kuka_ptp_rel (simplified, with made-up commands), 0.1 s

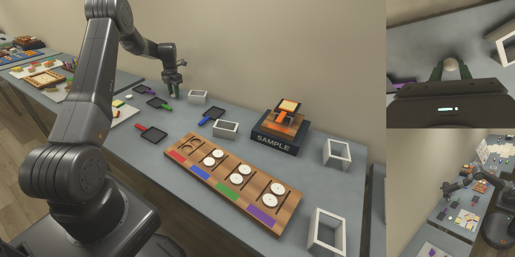R joints -29 63 51 0 66 36, 681 269 23, 1 0 -100, -11 -99 0, 38. Torso joints 500. Base. Camera 26 -385 512, 60 50 -62, 60 -80 -5

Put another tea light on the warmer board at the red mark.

PTP_REL {A1 0.02, A2 0.03, A3 0.05, A4 0.00, A5 -0.08, A6 -0.02}
GRIP(34.7)
